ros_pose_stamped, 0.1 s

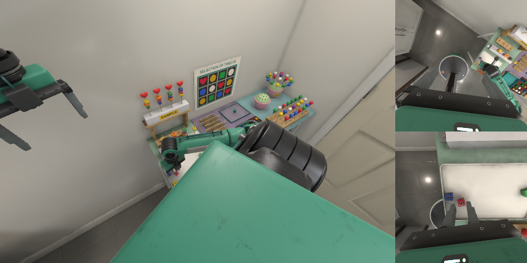R 411 -288 49, 0 -1 -100, -20 -98 1, 26. L 498 -58 526, 0 0 -100, 0 -100 0, 110. Camera 102 -65 775, 39 -53 -75, -80 -59 0
right_pose: {position: {x: 0.4109, y: -0.2883, z: 0.0490}, orientation: {x: 0.995, y: -0.101, z: 0.000, w: 0.003}}
right_gripper: {position: 0.0258}
left_pose: {position: {x: 0.4978, y: -0.0584, z: 0.5265}, orientation: {x: -1.000, y: 0.000, z: 0.001, w: 0.001}}
left_gripper: {position: 0.1100}

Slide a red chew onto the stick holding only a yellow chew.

right_pose: {position: {x: 0.4106, y: -0.2887, z: 0.0452}, orientation: {x: 0.995, y: -0.099, z: 0.001, w: 0.000}}
left_pose: {position: {x: 0.4980, y: -0.0580, z: 0.5264}, orientation: {x: -1.000, y: 0.000, z: 0.001, w: 0.001}}
